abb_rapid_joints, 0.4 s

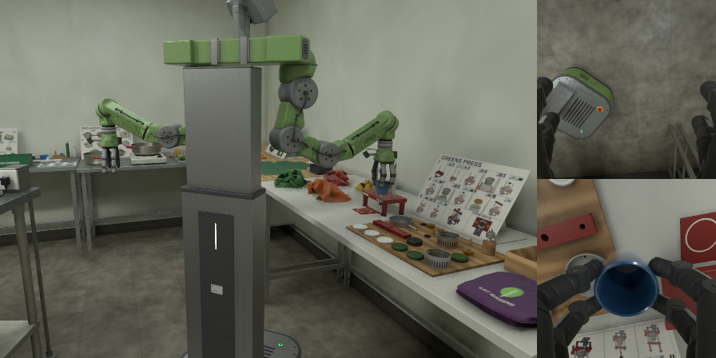R joints 45 -14 71 62 104 165 29, 365 -483 165, -1 -1 -100, 86 51 -1, 39, tips 18 -28 146, 18 28 146, -18 27 146, -18 -28 146. L joints 100 -12 85 43 113 156 -131, 5 618 202, 0 0 -100, 81 59 0, 126, tips 18 74 147, 18 -74 147, -18 -74 147, -18 74 147. Torso joints 744. Base. Camera -1288 -648 530, 90 37 -22, 38 -92 1
T_ROB_R: MoveAbsJ [44.8,-14.4,70.7,62.0,104.2,164.9,29.0], vmax, fine, tool0;
T_ROB_R: g_MoveTo 39.3;
T_ROB_R: Set_thumb [18.1,-27.6,146.2];
T_ROB_R: Set_index [18.4,27.7,146.4];
T_ROB_R: Set_middle [-18.4,27.4,146.2];
T_ROB_R: Set_ring [-18.4,-27.8,146.5];
T_ROB_L: MoveAbsJ [100.2,-12.1,85.5,42.6,112.6,156.5,-131.3], vmax, fine, tool0;
T_ROB_L: g_MoveTo 126.1;
T_ROB_L: Set_thumb [18.4,74.0,146.6];
T_ROB_L: Set_index [18.4,-74.1,146.5];
T_ROB_L: Set_middle [-18.4,-74.1,146.5];
T_ROB_L: Set_ring [-18.4,74.1,146.5];
Set_torso [743.7];
Set_base [0.0,0.0,0.0];

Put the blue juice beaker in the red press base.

T_ROB_R: MoveAbsJ [31.2,-5.2,65.2,58.3,104.9,164.7,36.2], vmax, fine, tool0;
T_ROB_R: g_MoveTo 24.5;
T_ROB_R: Set_thumb [18.0,-17.4,143.6];
T_ROB_R: Set_index [18.4,11.3,142.0];
T_ROB_R: Set_middle [-18.4,11.5,141.8];
T_ROB_R: Set_ring [-18.4,-11.5,141.9];
T_ROB_L: MoveAbsJ [100.3,-12.0,85.5,42.5,112.6,156.5,-131.4], vmax, fine, tool0;
Set_base [-0.1,-0.2,0.0];
